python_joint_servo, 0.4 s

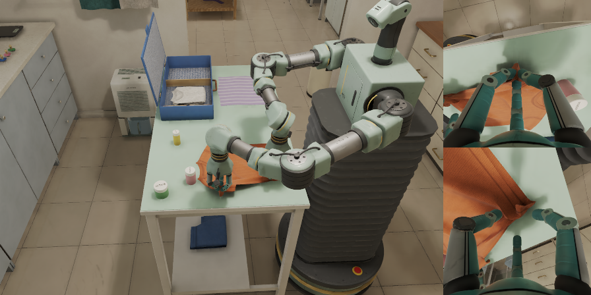R joints 88 -6 -100 97 -122 96 139, 373 128 894, 0 0 -100, -44 90 0, 59, tips 0 -38 147, 33 19 147, -33 19 147. L joints 82 31 -89 78 -128 103 36, 585 204 891, -1 0 -100, 93 37 -1, 2, tips 0 9 148, 8 -4 148, -8 -5 149. Torso joints 375. Base. Camera 601 1084 1855, -2 -75 -66, -100 3 -1
right.servo_j([1.542, -0.109, -1.753, 1.691, -2.132, 1.674, 2.418])
right.gripper.move(0.059)
right.move_thumb(0.000, -0.038, 0.147)
right.move_index(0.033, 0.019, 0.147)
right.move_middle(-0.033, 0.019, 0.147)
left.servo_j([1.440, 0.549, -1.557, 1.355, -2.232, 1.803, 0.623])
left.gripper.move(0.002)
left.move_thumb(0.000, 0.009, 0.148)
left.move_index(0.008, -0.004, 0.148)
left.move_middle(-0.008, -0.005, 0.149)
torso.move(0.375)
base.move(0.000, 0.000, 0.000)

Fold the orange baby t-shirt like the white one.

right.servo_j([1.542, -0.108, -1.753, 1.700, -2.135, 1.674, 2.425])
right.move_thumb(0.000, -0.038, 0.146)
left.servo_j([1.469, 0.554, -1.558, 1.375, -2.230, 1.828, 0.626])
left.gripper.move(0.048)
left.move_thumb(0.000, -0.024, 0.124)
left.move_index(-0.030, 0.017, 0.109)
left.move_middle(0.033, 0.018, 0.108)
